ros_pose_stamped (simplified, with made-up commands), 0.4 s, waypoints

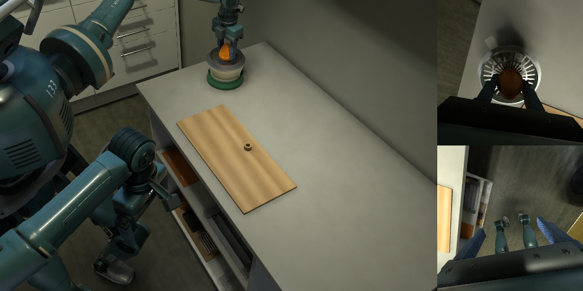R 414 -42 243, 0 0 -100, 0 -100 0, 110. L 230 726 121, 1 0 -100, 94 -34 1, 51. Base. Camera 722 -364 933, -29 61 -74, 89 45 2
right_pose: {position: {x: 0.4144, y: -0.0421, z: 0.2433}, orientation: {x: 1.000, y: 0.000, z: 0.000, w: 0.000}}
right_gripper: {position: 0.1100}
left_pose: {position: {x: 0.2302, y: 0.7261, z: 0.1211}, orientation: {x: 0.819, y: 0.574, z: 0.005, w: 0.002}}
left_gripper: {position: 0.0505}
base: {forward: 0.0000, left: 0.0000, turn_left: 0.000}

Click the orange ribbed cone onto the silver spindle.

right_pose: {position: {x: 0.4144, y: -0.0422, z: 0.2433}, orientation: {x: 1.000, y: 0.000, z: 0.000, w: 0.000}}
left_pose: {position: {x: 0.2300, y: 0.7261, z: 0.1182}, orientation: {x: 0.818, y: 0.574, z: 0.005, w: 0.001}}
left_gripper: {position: 0.0397}
base: {forward: -0.0001, left: 0.0000, turn_left: 0.000}
